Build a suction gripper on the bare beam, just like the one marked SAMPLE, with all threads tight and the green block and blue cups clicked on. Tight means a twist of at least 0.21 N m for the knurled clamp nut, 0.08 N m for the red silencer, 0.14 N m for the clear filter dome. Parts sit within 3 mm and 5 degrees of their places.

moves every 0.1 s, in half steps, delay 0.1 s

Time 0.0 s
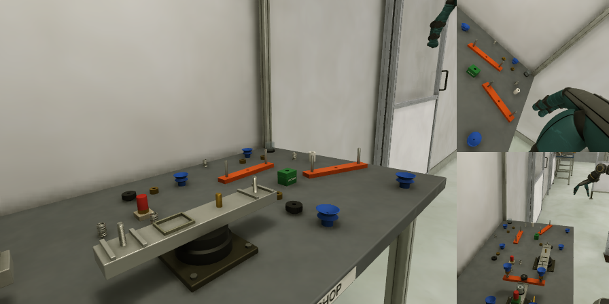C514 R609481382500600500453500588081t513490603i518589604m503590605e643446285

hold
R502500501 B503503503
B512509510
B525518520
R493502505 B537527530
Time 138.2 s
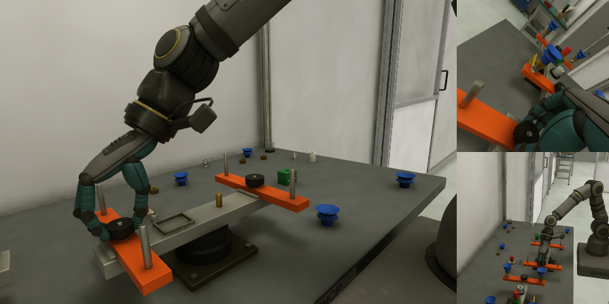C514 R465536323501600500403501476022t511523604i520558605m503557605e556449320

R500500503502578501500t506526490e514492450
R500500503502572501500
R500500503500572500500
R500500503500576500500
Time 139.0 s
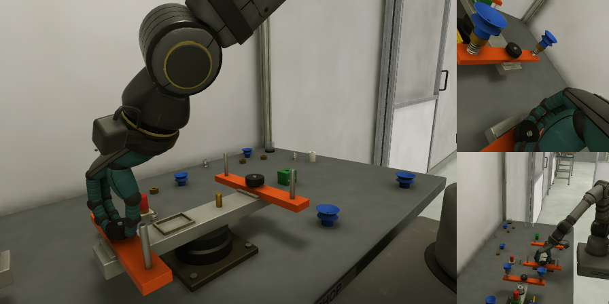C514 R465536322500600498420501560022t512523604i517558605m502557605e555449308

R501498506504636498500
R501498506503638500500t504524491i500481494m501493498
R502498504503630500500t504519494i500485496m501495499
R503498505503616500500t505522492i499484495
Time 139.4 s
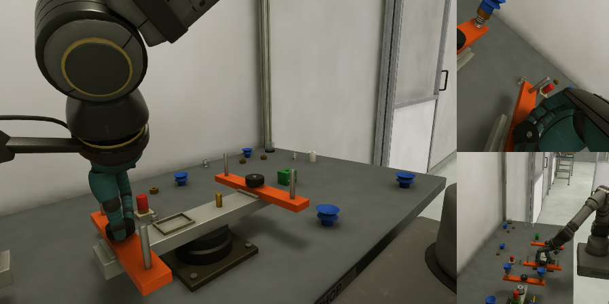C514 R465536323500600499482501598023t510522604i519557605m503557605e543455299

R503498505501598498500t507524492i498484495m501494498
R505500504501582498500t508525491i498483495m501493498
R503500502498568499500t510524492i498484495
R505498504498556499500t512523492i498485495
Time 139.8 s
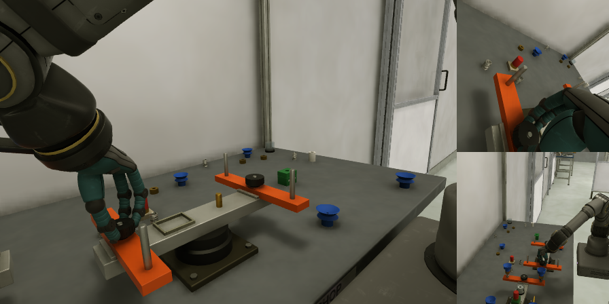C514 R464536323499600500532500595022t506522604i519556605m504557605e533462295

R503498502498546499500t513522493i498487496m500494498
R503498502498538499500t514521494
R503500502500532500500t515520494i497488496m499495498
R503500502500526500500t516519494
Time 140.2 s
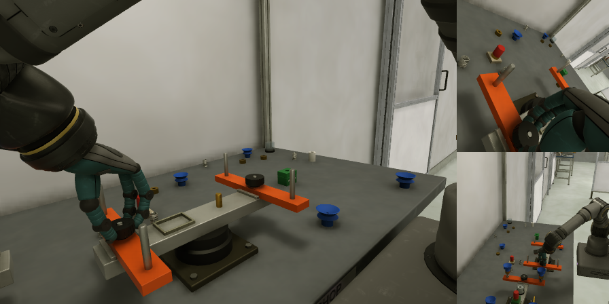C514 R465536323500600500552500585022t506522604i520556605m504557605e529467295

R503498502500518500500i497489496
hold
hold
Rt517521493i497487496
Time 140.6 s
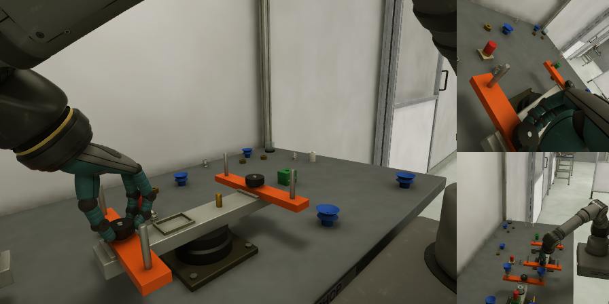C514 R465536323500600501558500582022t506522604i519556605m503557605e527468295

Rt517523492i497486495
Rt515523492
R503498502497498500500t509511498i499493498m500497499
R503498502497488500500t500499500i501500500m500501500
R503498502498482499500i500501500
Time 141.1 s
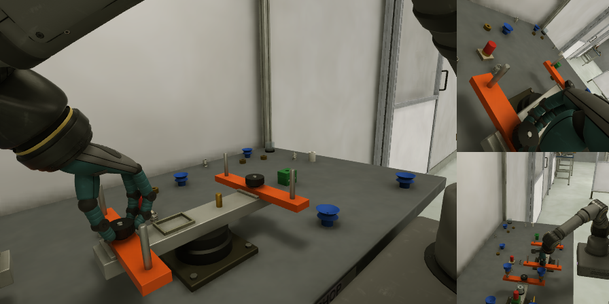C514 R465536323500600500557500582023t506522604i519556605m503557605e528467295

R502498501500480500500t500499500i500502500m500502500
R502500501500484500500t501499500i500502500m500503500
R500500503500488500500t501497500i500503500m500504500
R500490503t504490500i499509500m500509500
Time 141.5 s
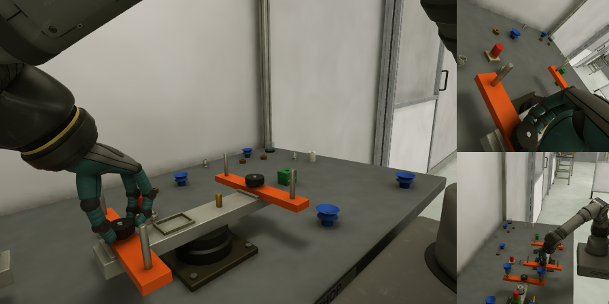C514 R465536323500600500548500587028t506519604i520559605m503560605e530465295

R500472503t505486500i499514500m500513500
R507440511499498502500t505484500i499517500m500517500
R519410525499496502500t503486500i499514500m501514500
R539402554500492500500t502491500
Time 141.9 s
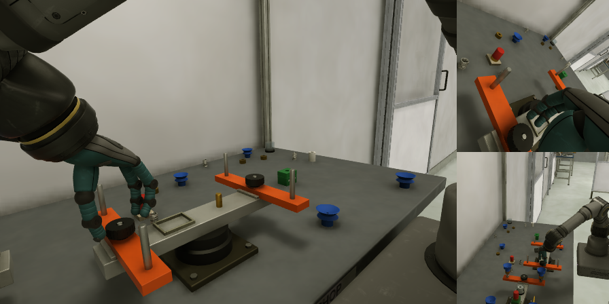C514 R465531324500600500546500589058t511504604i519575606m503575605e532463296

R563418585500488500500
R581450613500484500500m500501500
R595480629500482500500t501500500
R598502634501482498500
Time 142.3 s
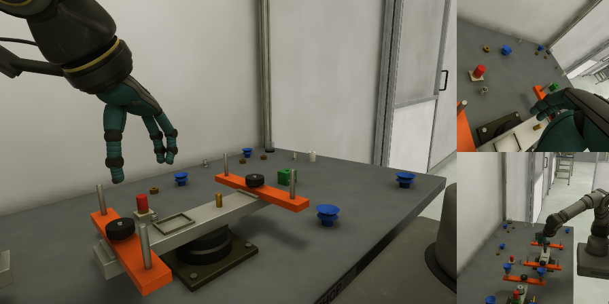C514 R475518337499600500540501592070t512498604i518580605m504581605e545453304

R600512635501482498500
R599516632501482498500
R600518635500482500500
R601518633500482500500
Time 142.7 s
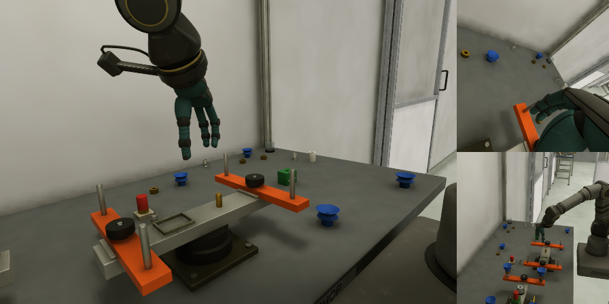C514 R491520359500600500530500595070t513498604i518580605m504581605e558448312

R600518635500480500500
R598518634500480500500
R598518634500482500500
R598518634500482500500
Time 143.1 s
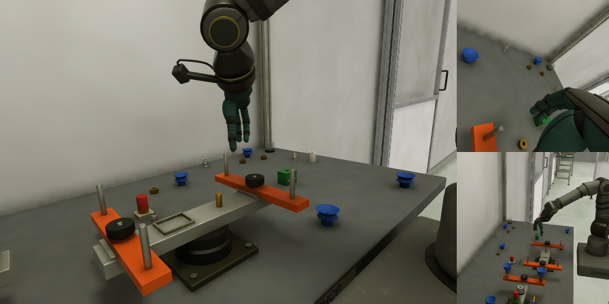C514 R507523380500600499520501598070t513498604i518580605m503581605e567447317

R600516635500482500500
R600516635503482500500
R600516635503482500500e448508515
R598516637503482500500
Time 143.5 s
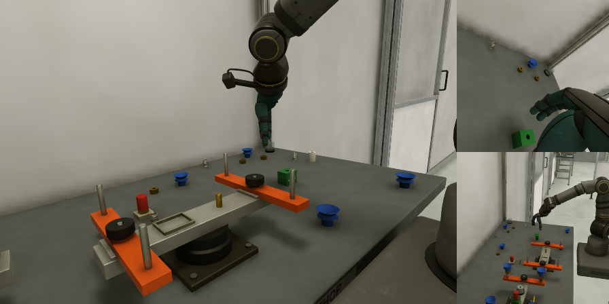C514 R522526402500600499510501600070t513498604i518580605m503581605e565447319

R597514638503480500500
R599514639503480500500
R600516641502482501500
R600518638502482501500
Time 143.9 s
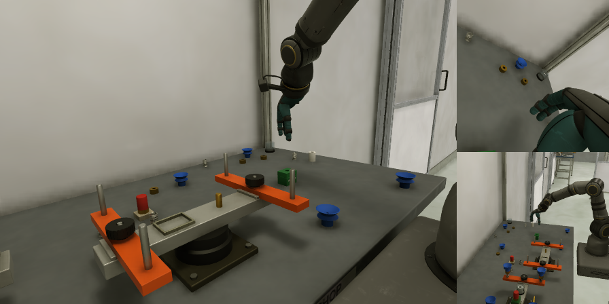C514 R538529423501600499499501600070t513498604i518580605m503581605e556451330

R598520637502482501500
R594526633503480502500
R590534628502482504500
R577546609502484504500
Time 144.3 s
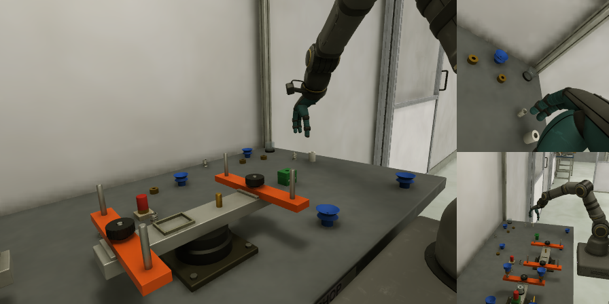C514 R554532445501600499489501599070t513498604i518580605m503581605e560459349

R560558586500488503500
R537558557
R518550532500494503500
R506534515
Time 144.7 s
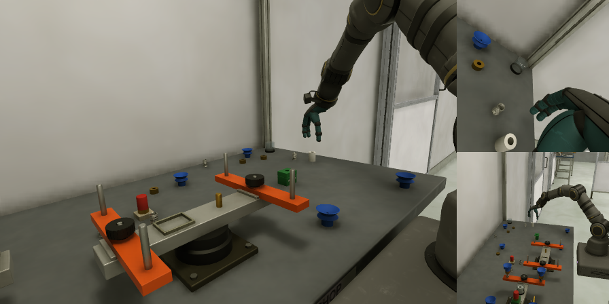C514 R564541458501600499482501598070t513498604i518580605m503581605e566468360

R501518506502498501500
hold
hold
hold
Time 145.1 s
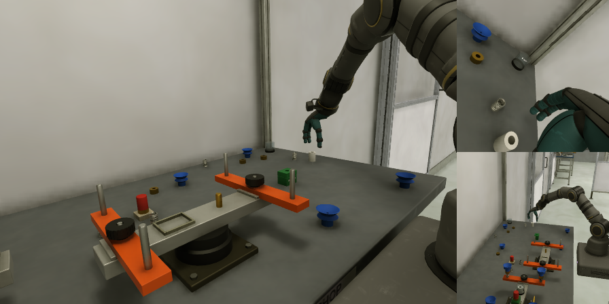C514 R565544460500600500481500598070t513498604i518580605m503581605e567469361

hold
hold
hold
R498500499
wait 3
R499502502t500502500
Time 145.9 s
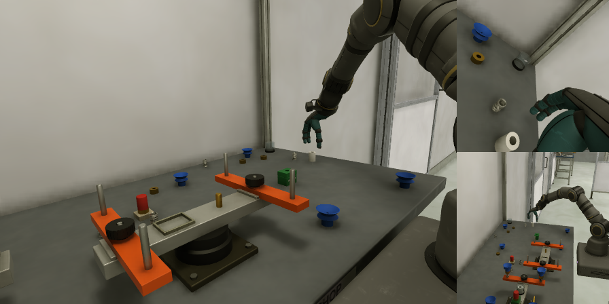C514 R565544459500600500481500598070t513498604i518580605m503581605e566469361

R497518500t500508500i500494500m500494500
R497536500t500513500i500489500m500488500
R497548500t500513500i500489500m500488500
R497548500t500512500i500489500m500488500
R497534500t500511500i500488500m500488500
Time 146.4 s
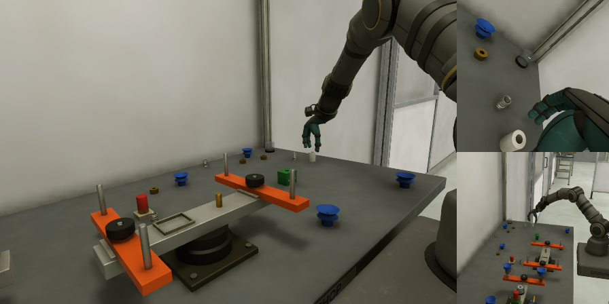C514 R564549459500600500481500598046t513511604i518570605m504570605e567471363

R500520500t500510500i500488500m500488500
Rt500509500i500487500m500488500
R500502500t500509500i500494500m500495500
Rt500502500i500495500m500495500
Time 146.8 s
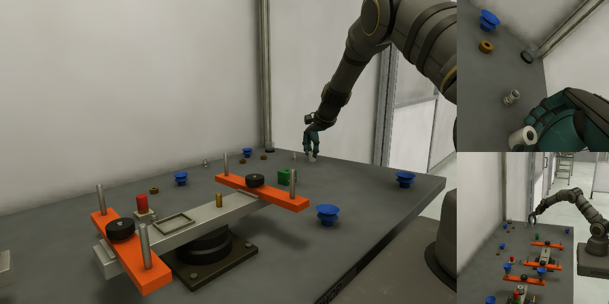C514 R564553459500600500481500598021t513522604i518555606m504555606e567472364

Rt500503500
Rt500501499i500496499m500498499
Rt501506498i499494498m500498499
Rt501510497i499493497m500497498
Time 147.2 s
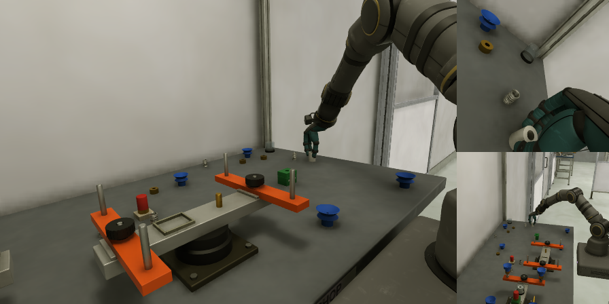C514 R564553459500600500481500598017t513524604i518552606m504553605e567472364

R500496500t501508498i499495498m500498499
R500482500t500506498i500496499m500497499
R500460500t500506499
R500420500500502500500
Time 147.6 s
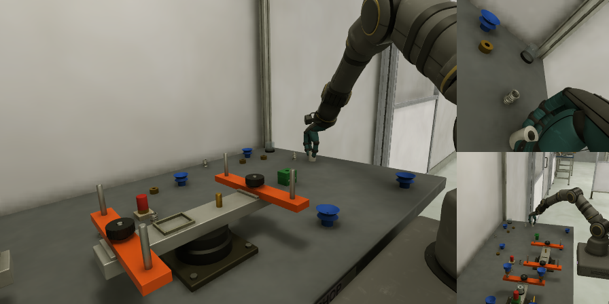C514 R564552459500600500481500598015t513524604i518552605m503553605e567471363

R500382500500504500500i500495499
R500354500500508500500
R500348500500510500500
R500362500500512500500t500508498
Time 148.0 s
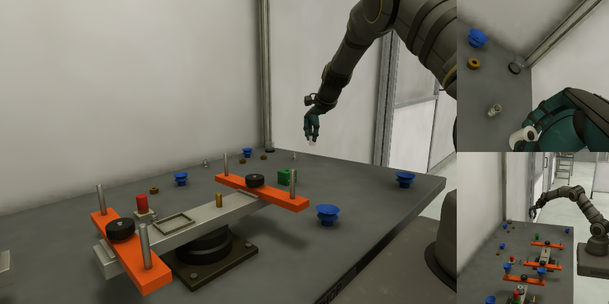C514 R564534459500600500484500599015t513524604i518551605m503553605e565466358

R500384500500512500500
R500416500498512499500
R500442500
hold
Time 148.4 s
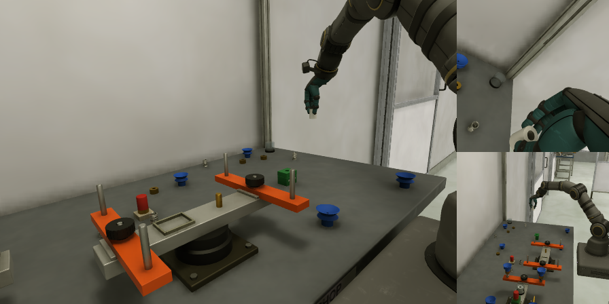C514 R564515459500600500490500600015t513524604i518551605m503553605e564464356

R500486500500502500500
R500496500
hold
hold
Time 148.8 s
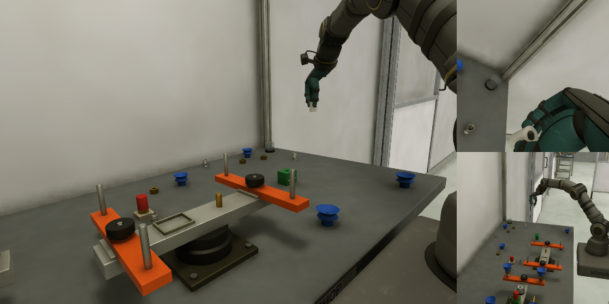C514 R564513459500600500492500600015t513524604i518551605m503553605e564463355

B500499500
B500491500
B500476500
B500459500
B500447500
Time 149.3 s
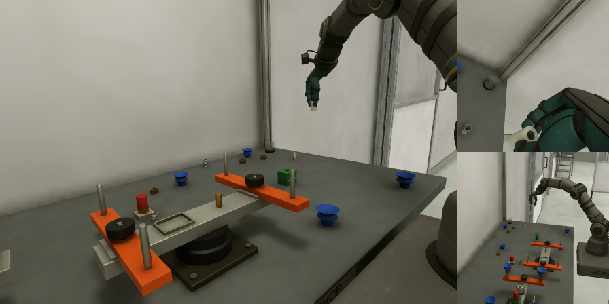C514 R568512462500600500492500600015t513524604i518551605m503553605e570464361

B500443500
B500447500
B500458500
B500474500
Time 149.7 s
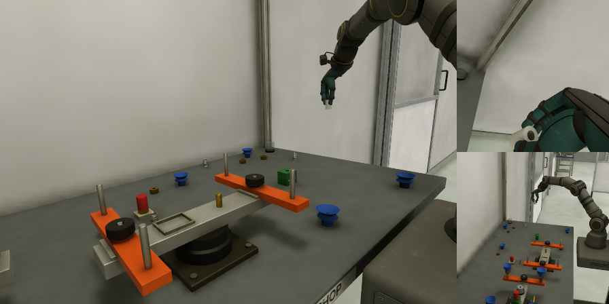C514 R585513477500600500492500600015t513524604i518551605m503553605e586463374

hold
hold
hold
hold
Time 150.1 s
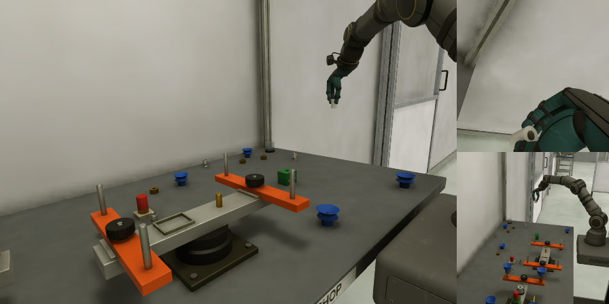C514 R588512479500600500492500600015t513524604i518551605m503553605e588463376

hold
hold
hold
R493490492500498500500
R485480478500494500500
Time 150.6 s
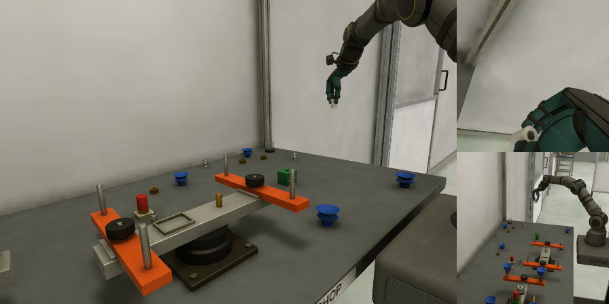C514 R588513479500600500492500600015t513524604i518551605m503553605e588463375

R463478447500488500500
R441482417500482500500
R420494391500476500500
R410504378500472500500t501508498
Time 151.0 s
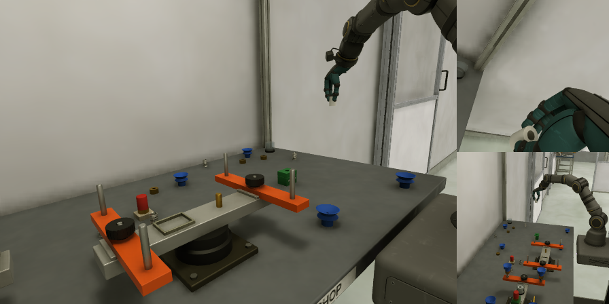C514 R582510471500600500485500599015t513524604i518551605m503553605e587456365

R408512371498470499500t501509497i499494498
R408514371497470500500t501510497
R407516370497470500500
R407516370497470500500
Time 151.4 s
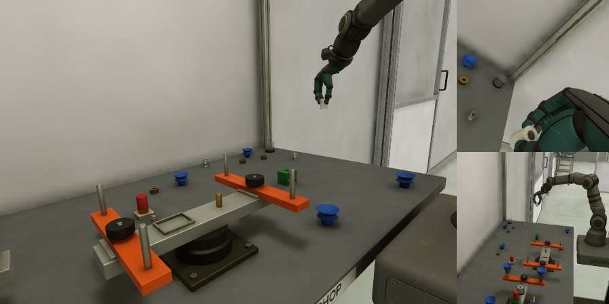C514 R567511450500600501469500595014t513525604i518551605m503553605e590449348

R407516370498470499500
R407516370498470499500
R407516373498470499500
R408516371497470500500
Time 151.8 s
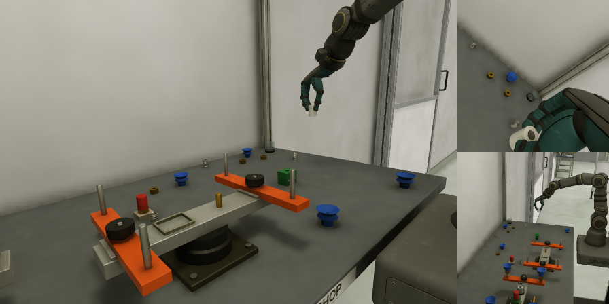C514 R552514429501600501454500589014t513525604i518551605m503553605e597446336

R407516373499470502500
R408516371499470502500
R408516371499472502500
R407516373497472500500
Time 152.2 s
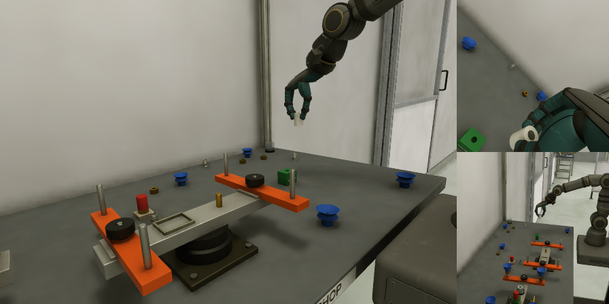C514 R537517408500600501440500580014t513525604i518551605m503553605e601446329

R407516373498470499500
R407516373498470499500
R408518371500470500500
R408516371499470502500
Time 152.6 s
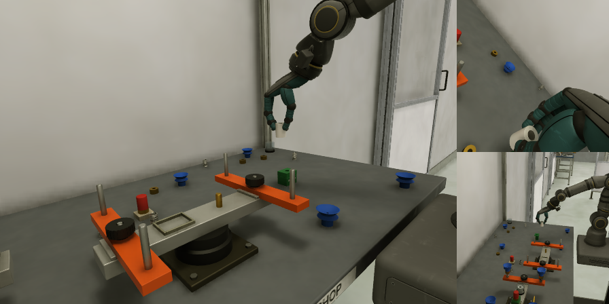C514 R522519387501600501428500569014t513525604i518551605m503553605e602447326

R408516371499470502500
R408516374497470500500
R410518375497472500500
R415520382497472500500
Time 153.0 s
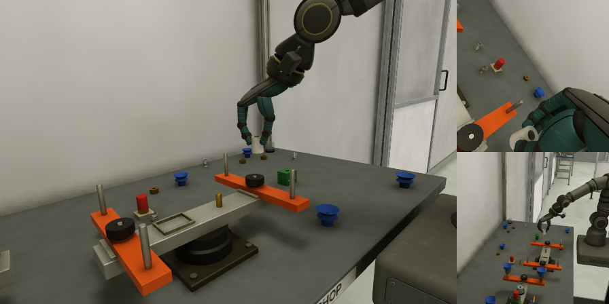C514 R507522366501600501417500556014t513525604i518551605m503553605e598446328

R425522398499476502500
R441524417499480502500
R458526444499486502500
R475522465
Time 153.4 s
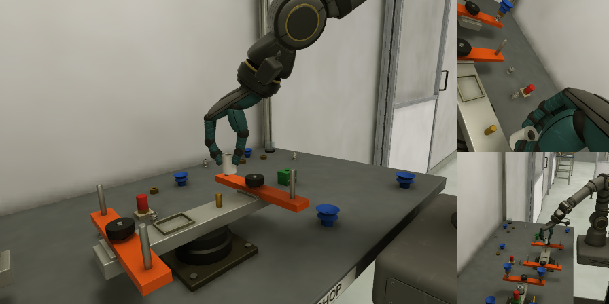C514 R496526350501600500411501545014t513525604i518551605m503553605e590447332

R488516483t500508498
Rt500506499i500496499m500498500
hold
R500500503
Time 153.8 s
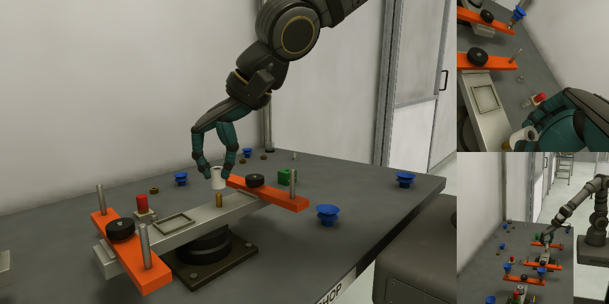C514 R493528346500600500410500543015t513524604i518551605m503553605e588447333

hold
hold
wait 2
R503500505
hold
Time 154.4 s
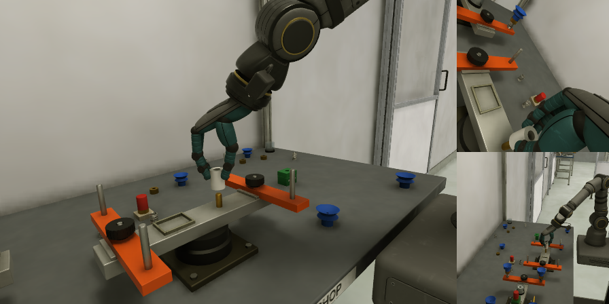C514 R493528346500600500410500543015t513525604i518551606m503553606e588447333

hold
hold
R500498503
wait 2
R501504498
R501510496
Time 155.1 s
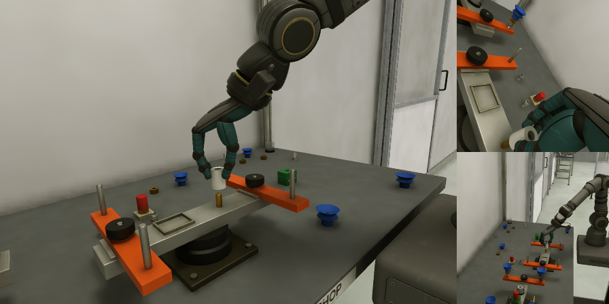C514 R493528347500600500410500543015t513525604i518551606m503553606e588447333

R501514496
R499514502
R498514509
R496514512
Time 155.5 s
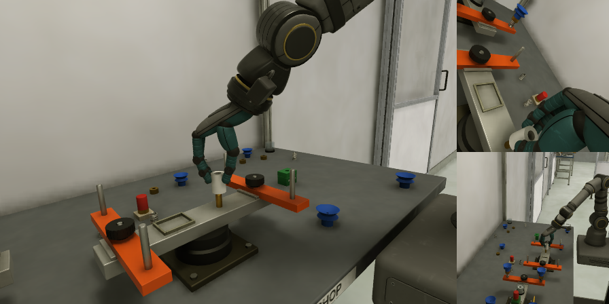C514 R493530346500600500410500543015t513525604i518551606m503553606e587447334

R498514509
R500512503
hold
hold
